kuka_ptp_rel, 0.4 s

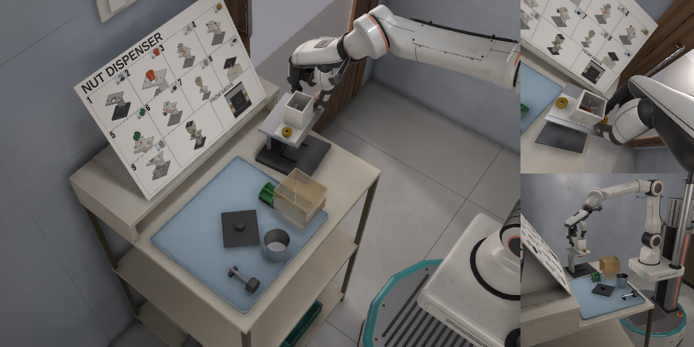R joints -3 -1 103 -16 48 -8, 636 47 161, 0 0 -100, 100 0 0, 13, tips 19 42 177, 25 89 178, 9 63 99, -14 59 88, -31 58 79. Torso joints 325. Camera 114 838 1138, 38 -45 -81, -76 -65 0

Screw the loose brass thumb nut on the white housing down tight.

GRIP(0.0)
SET_thumb({thumb_x -8.6, thumb_y 11.7, thumb_z -0.8})
SET_index({index_x 9.4, index_y -10.9, index_z -1.3})
